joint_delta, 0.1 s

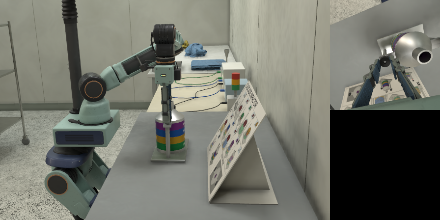R joints 159 -68 70 107 62 101 92, 362 -251 1029, -1 0 -100, 7 100 0, 29. Torso joints 303. Base. Camera 501 -1590 1442, -10 95 -28, 99 10 -4

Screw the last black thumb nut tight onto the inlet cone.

R512472480502519526715494
